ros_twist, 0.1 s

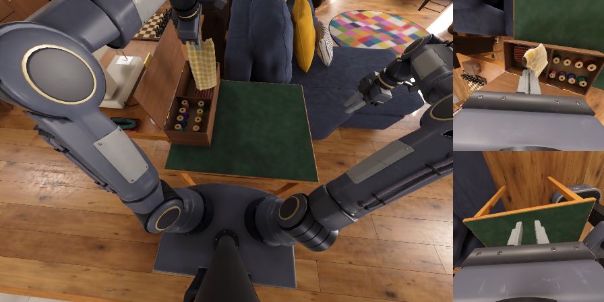R 504 -442 182, 2 20 -98, -100 7 0, 26. L 563 155 351, 40 0 -92, -92 -1 -40, 2. Base. Head 6 64. Camera 34 5 655, 43 4 -90, 10 -99 0

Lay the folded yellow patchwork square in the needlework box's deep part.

right_twist: {linear: {x: 0.001, y: 0.003, z: 0.001}, angular: {x: 0.00, y: 0.00, z: 0.00}}
right_gripper: {position: 0.026}
left_twist: {linear: {x: 0.064, y: 0.156, z: -0.078}, angular: {x: 0.00, y: -0.07, z: -0.01}}
left_gripper: {position: 0.003}
cmd_vel: {linear: {x: 0.000, y: 0.000}, angular: {z: 0.00}}
head: {pan: 0.00, tilt: 0.00}
